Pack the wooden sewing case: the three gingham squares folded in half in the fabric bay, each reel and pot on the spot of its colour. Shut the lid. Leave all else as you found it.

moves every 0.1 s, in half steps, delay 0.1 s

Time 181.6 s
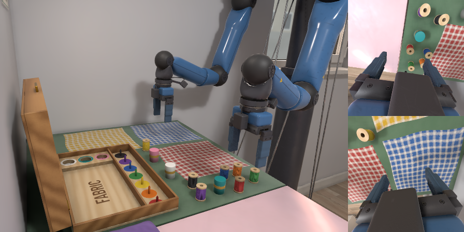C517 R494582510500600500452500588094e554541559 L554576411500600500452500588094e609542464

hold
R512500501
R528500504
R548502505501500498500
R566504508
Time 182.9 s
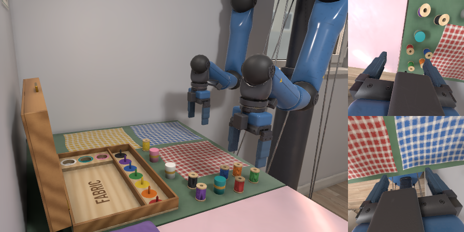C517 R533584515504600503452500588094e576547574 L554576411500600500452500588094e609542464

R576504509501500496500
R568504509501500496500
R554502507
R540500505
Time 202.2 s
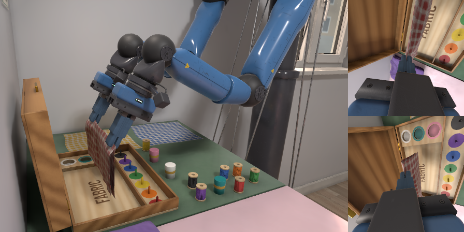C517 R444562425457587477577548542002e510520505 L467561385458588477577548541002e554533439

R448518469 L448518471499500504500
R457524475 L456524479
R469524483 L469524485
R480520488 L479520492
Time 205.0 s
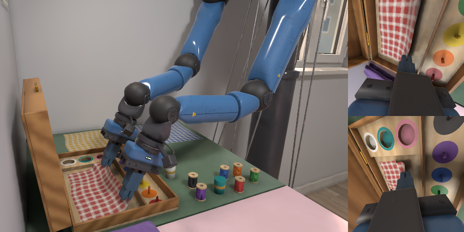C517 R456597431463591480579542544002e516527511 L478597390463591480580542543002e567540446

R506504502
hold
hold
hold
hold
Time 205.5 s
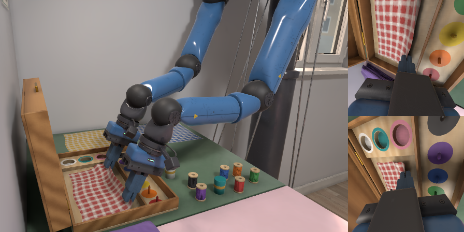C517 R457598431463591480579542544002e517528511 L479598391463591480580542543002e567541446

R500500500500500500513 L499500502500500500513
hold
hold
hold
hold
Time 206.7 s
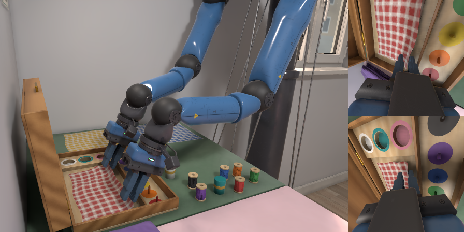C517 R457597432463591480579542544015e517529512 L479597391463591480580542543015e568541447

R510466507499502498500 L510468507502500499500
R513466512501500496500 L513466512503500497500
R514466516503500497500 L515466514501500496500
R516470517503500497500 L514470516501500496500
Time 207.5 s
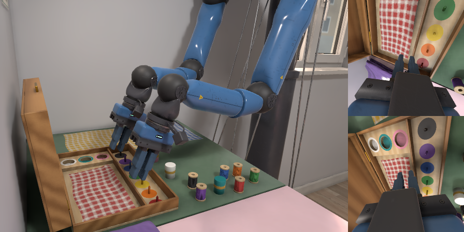C517 R462585437467593482581538544015e521533518 L484584396467593482581538544015e571542449

R501498502
hold
hold
R498500520501500498525 L498500520501500498525
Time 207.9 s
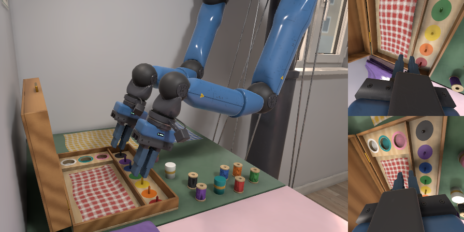C517 R462584438467593482582537544015e521533518 L485584397467593482581538544015e571542450

R500500544503500497500 L498500545502500494500
R501500565504500495500 L500500566504500495500
R503500580504500495500 L500500581504500495500
R504500590504500493500 L501500592504500493500
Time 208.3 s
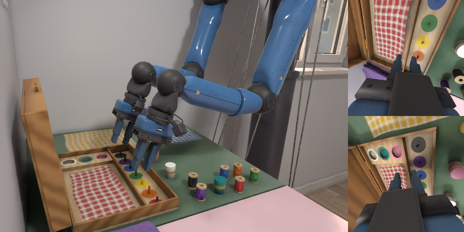C517 R462584451470594484583534545040e523538527 L484584410470594484583534545038e572543454

R505500593504500493500 L505500595505500491500
R507500593504500493500 L507502595505500491500
R510502592505500491500 L507502593504500493500
R511502593505500491500 L509500594504500493500
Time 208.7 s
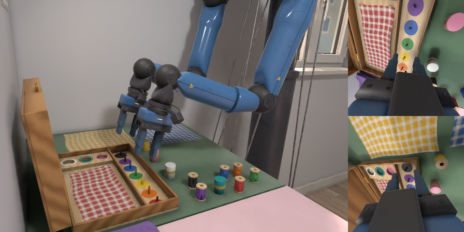C517 R464584471476596486585527546040e528543540 L485585431476596487585527546040e575545460

R514502591506500493500 L509500594507500491500
R516502592506500493500 L511502593507500491500
R516502592505500491500 L515502594505500491500
R519502595505502491500 L519502597505500491500
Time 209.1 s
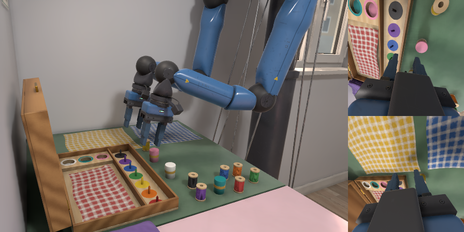C517 R467585492482598489586521547040e535546551 L488585452482598490586520547040e576545464

R522504598507502491500 L520502599507500491500
R526506601507500491500 L521504602507500491500
R528506601507500491500 L525506605507500491500
R530508602507500491500 L527508603507502491500
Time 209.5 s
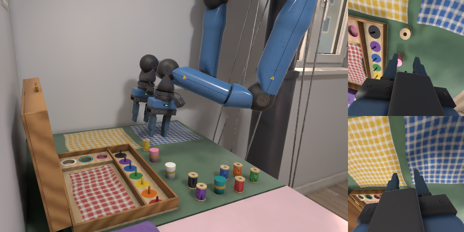C517 R473586514488599493587513547040e544547560 L493586475489599493587513548040e576545468

R533512598505500491500 L528512599505502491500
R534516593505500491500 L527514595505500491500
R532516586506500493500 L530514587507500491500
R529518575506500493500 L528518577507500491500
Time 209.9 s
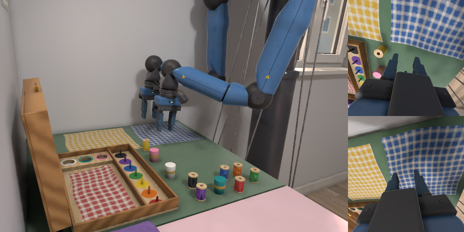C517 R480589535495600496588507548040e556547565 L499589496495600497588506548040e576545472

R528524562507500491500 L528524564506500493500
R524536546506500493500 L524534548504500495500
R520548533 L517546534504500495500
R515548521502500499500 L513546520
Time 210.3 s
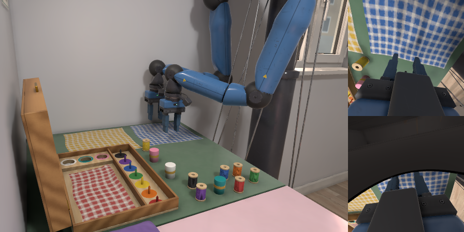C517 R485596545499600499588501548040e563545565 L504596507500600499588500548040e576545474

R509538513502500499500 L509538513
R505524505 L505526505
R500516500 L502516501
R500510500 L500508500
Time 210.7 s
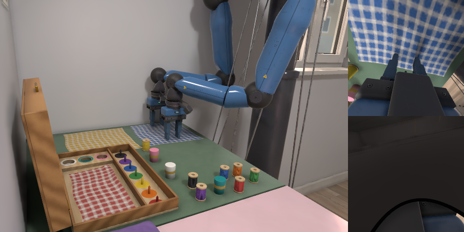C517 R487602547500600500588500548040e565545565 L505602509500600500588500548040e577545474

R500506500 L500506500
hold
hold
R500502500500500500490 L500502500500500500490
R500504500500500500490 L500504500501500498490
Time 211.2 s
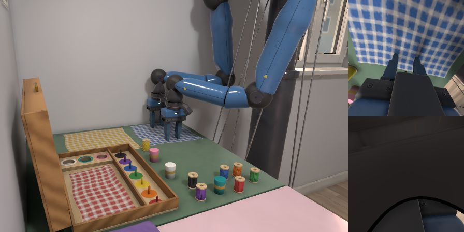C517 R486603547500600500588500548040e564545565 L505603509500600500588500548040e577545474

R500504500500500500490 L500506500501500498490
L500506500500500500500
R500506500 L502506501500500500490
R498506499500500500490 L502506501501500498490
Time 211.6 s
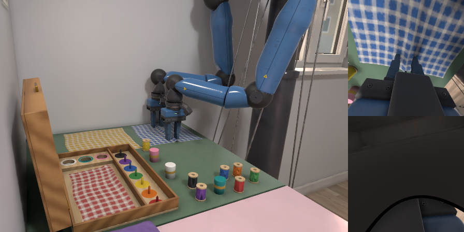C517 R487603547500600500588500548030e564545565 L505603509500600500588500548030e577545474

R498504499500500500490 L501506498501500498490
R500504500500500500490 L501506498500500500490
R500504500500500500490 L502506501500500500490
R500504500500500500490 L502506501501500498490
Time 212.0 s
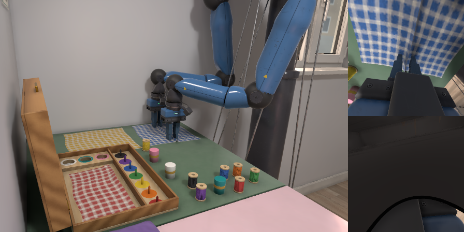C517 R486603547500600500588500548021e564545565 L505603509500600500588500548021e577545474

R500504500500500500490 L502506501501500498490
R500504500500500500494 L502506501500500500491
R500504500500500500494 L502506501500500500494
L502504501501500498495
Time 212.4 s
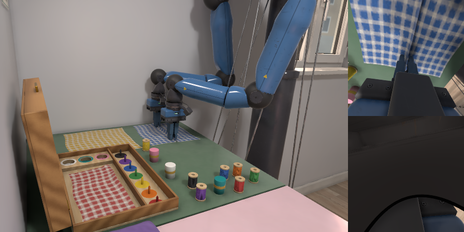C517 R486603547500600500588500548002e564545565 L505603509500600500588500548002e577545474

L501506498
R500506500
hold
R500504500
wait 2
R500506500
hold
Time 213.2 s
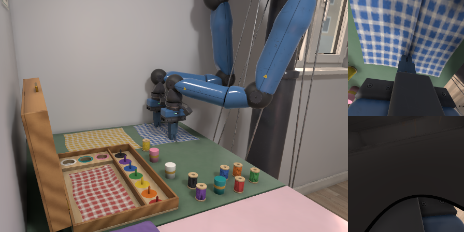C517 R486603547499600500588500548002e564545565 L505603509500600501588499548002e577545474

R500504500
L501508498
hold
R500506500
L501506498
hold
R500504500
hold
hold
R500506500
hold
L501508498
R500504500
hold
L501506498
R500506500
hold
hold
hold
R500504500 L501508498
hold
hold
R500506500 L501506498
hold
hold
hold
R500504500 L501508498
hold
hold
R500506500 L501506498
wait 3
R500504500
L501508498
hold
hold
R500492500 L501494498
R500478500 L501480498
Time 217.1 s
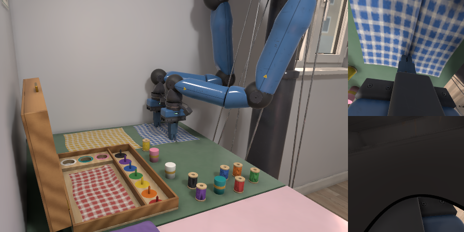C517 R487603547500600500588500548002e565545565 L505603509501600500588499548002e577545474

R498460499 L500462500499500502500
R501450498498502499500 L502450499
R501444498 L503444497
R499442496 L501444496498502501500
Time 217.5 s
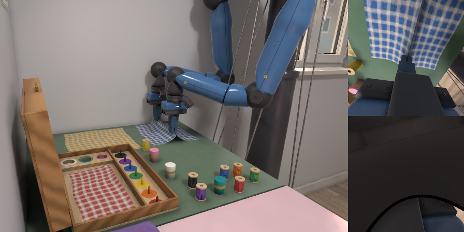C517 R486592547500600499588501547002e564545565 L505593508499600500588500548002e577545474

R496442491496500507500 L498442493493502509500
R493442488492500514500 L495442488490500514500
R492444483491500518500 L495444482489500516500
R489446478491500518500 L493446479491500518500
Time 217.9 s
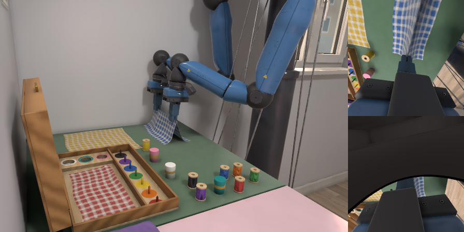C517 R485580544491599494588511547002e565545565 L504580506490599494588511547002e578545474

R489452474492500514500 L492452477491500516500
R485458471494500513500 L491458473492500512500
R481462465495500511500 L486462467493500510500
R480464459495500509500 L482464460495500509500
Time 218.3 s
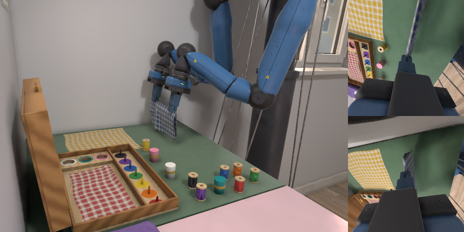C517 R482570537480597489586522546002e563545566 L502570500480597489586523546002e580545474

R478466454493500509500 L479466455495500509500
R477470450493500510500 L479470450493500509500
R478476452495500509500 L479474450493498509500
R479480457496500507500 L479480457495498509500
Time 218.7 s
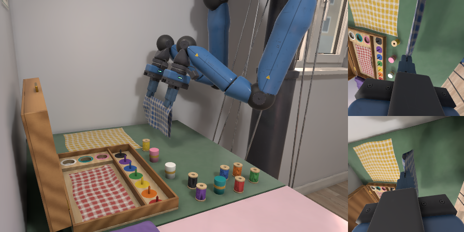C517 R477563527474595486584530545002e555547565 L498563489473595485584530545002e579545472

R481486464496500505500 L483488466496500507500
R489492474496500505500 L489494474
R493496488 L496496486498500501500
hold
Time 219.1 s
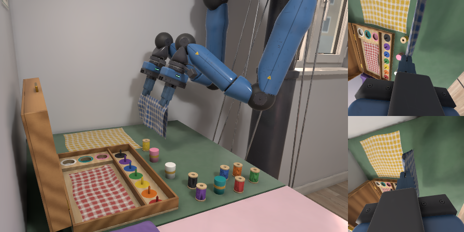C517 R474561521470594484583534544002e551547564 L495561483470594483583534545002e578545471

hold
L500500500
hold
hold
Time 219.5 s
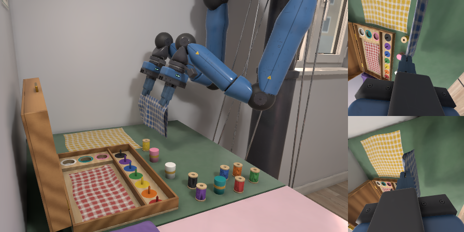C517 R474561521470594483583534544002e551547564 L495561484470594483583534544002e578545471

hold
hold
L500500500
hold
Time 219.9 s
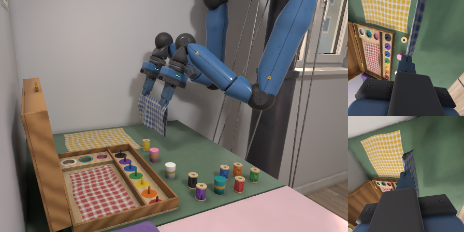C517 R474561521470594483583534544002e551547564 L495561484470594483583534544002e578545471

hold
hold
hold
hold
R499498481 L497498481499500502500
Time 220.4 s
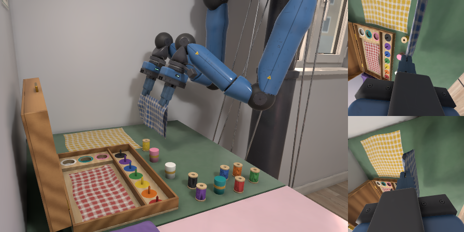C517 R474561521470594483583534544002e551547564 L495561483470594483583534545002e578545471

R496496462 L494494461
R491496442499500502500 L491494442499500502500
R489494428499500504500 L489494428
R487492420499498504500 L487492420499500504500
